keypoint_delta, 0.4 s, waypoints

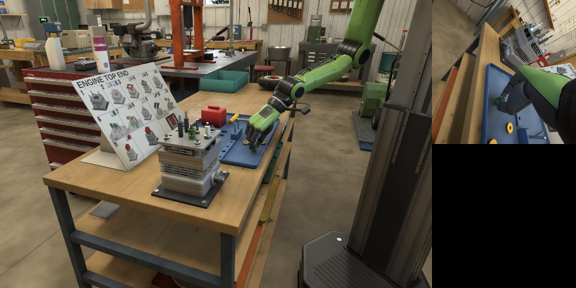R 128 386 834, -24 95 19, -75 -6 -66, 6, tips 15 31 124, 16 60 126, 7 44 67, -10 41 58. Base. Camera 1240, 0 42 91, 100 1 0

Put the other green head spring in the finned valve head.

R500480500495500496505500504t501508498i501491498m500500497r500501498 B500500501
